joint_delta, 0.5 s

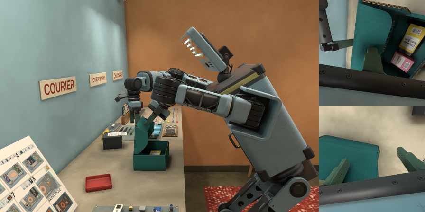R joints 142 12 -108 70 114 -84 29, 590 -60 185, 1 1 -100, 42 -91 0, 110. L joints 138 14 -97 114 64 -88 13, 513 0 196, 67 0 -74, -74 -2 -67, 0. Torso joints 363. Base. Camera 298 1273 494, 11 -98 -16, -99 -11 -4

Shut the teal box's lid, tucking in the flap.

R515537489620498535568501 L489477498585510452597500 B500500500
